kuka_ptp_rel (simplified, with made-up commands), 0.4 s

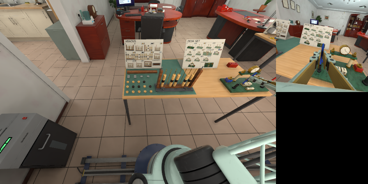R joints 72 51 99 86 71 -148, 595 -700 940, 93 19 -31, 20 -98 0, 9. Torso joints 24. Base. Camera 56 211 1447, 62 1 -79, 1 -100 0

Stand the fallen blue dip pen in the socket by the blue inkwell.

PTP_REL {A1 -0.99, A2 0.19, A3 -0.20, A4 0.85, A5 -0.49, A6 0.03}
GRIP(0.3)
